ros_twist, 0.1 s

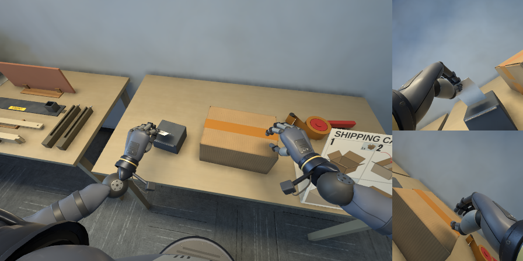R 500 -160 208, 55 29 -78, 70 35 63, 24, tips 15 27 124, 21 66 125, 4 67 125, -12 67 121, -27 69 109. L 478 238 169, 86 -13 -50, -49 8 -87, 0, tips 14 -44 123, 20 -52 126, 4 -53 125, -12 -45 119, -27 -49 109. Base. Head 12 53. Camera 123 15 694, 59 12 -80, 20 -98 0

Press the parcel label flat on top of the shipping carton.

right_twist: {linear: {x: 0.000, y: 0.000, z: 0.000}, angular: {x: 0.00, y: 0.00, z: 0.00}}
right_gripper: {position: 0.025}
right_thumb: {thumb_x: 0.000, thumb_y: 0.000, thumb_z: 0.000}
right_index: {index_x: 0.000, index_y: 0.000, index_z: 0.000}
right_middle: {middle_x: 0.000, middle_y: 0.000, middle_z: 0.000}
right_ring: {ring_x: 0.000, ring_y: 0.000, ring_z: 0.000}
right_little: {little_x: 0.000, little_y: 0.000, little_z: 0.000}
left_twist: {linear: {x: 0.002, y: -0.021, z: 0.141}, angular: {x: 0.00, y: 0.00, z: -0.25}}
left_gripper: {position: 0.000}
left_thumb: {thumb_x: 0.000, thumb_y: 0.000, thumb_z: 0.000}
left_index: {index_x: 0.000, index_y: 0.000, index_z: 0.000}
left_middle: {middle_x: 0.000, middle_y: 0.000, middle_z: 0.000}
left_ring: {ring_x: 0.000, ring_y: 0.000, ring_z: 0.000}
left_little: {little_x: 0.000, little_y: 0.000, little_z: 0.000}
cmd_vel: {linear: {x: 0.000, y: 0.000}, angular: {z: 0.00}}
head: {pan: 0.00, tilt: 0.00}
